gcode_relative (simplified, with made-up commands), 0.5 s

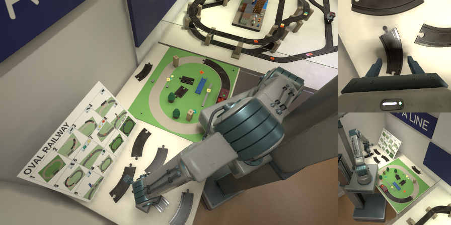R -34 544 837, 0 -1 -100, 62 -78 1, 70. Base. Camera -109 516 1617, 45 -23 -86, -43 -90 2

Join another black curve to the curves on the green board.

G91 G1 X1.9 Y0.5 Z-12.8
